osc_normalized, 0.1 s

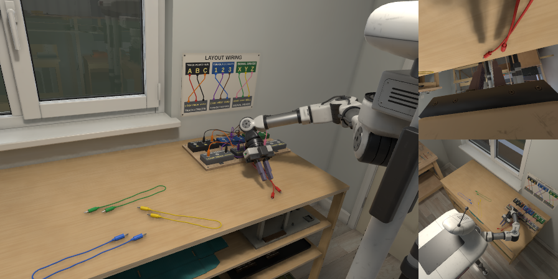R 599 -8 56, -76 7 -64, -8 -100 0, 19. Base. Camera -75 671 616, 78 -47 -41, -49 -87 7

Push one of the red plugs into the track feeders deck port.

[-0.057, -0.053, -0.045, 0.000, -0.003, -0.029, 0.67, 0.000, 0.000, 0.000]
